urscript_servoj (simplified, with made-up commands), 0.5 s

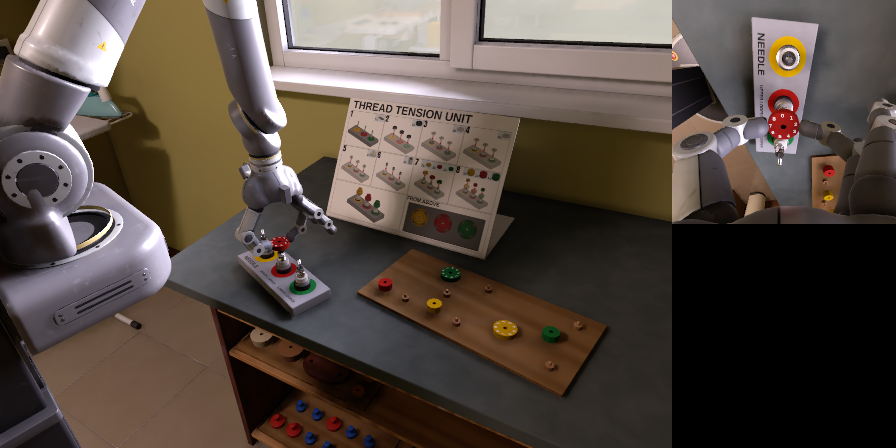R joints 10 34 23 133 -46 22 47, 430 73 849, 0 0 -100, 100 -9 0, 36, tips 0 -31 158, 30 111 168, 0 28 160, -30 110 168. Torso joints 800. Camera -31 -678 1406, 54 66 -51, 74 -67 -9
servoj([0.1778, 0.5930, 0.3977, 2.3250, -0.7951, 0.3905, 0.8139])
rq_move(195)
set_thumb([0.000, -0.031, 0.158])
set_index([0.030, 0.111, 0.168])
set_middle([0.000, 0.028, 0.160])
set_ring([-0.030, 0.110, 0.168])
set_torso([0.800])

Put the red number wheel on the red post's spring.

servoj([0.1383, 0.6228, 0.3539, 2.3196, -0.8150, 0.3516, 0.8545])
rq_move(190)
set_thumb([0.000, -0.033, 0.158])
set_index([0.030, 0.111, 0.167])
set_middle([0.000, 0.030, 0.160])
set_ring([-0.030, 0.111, 0.167])
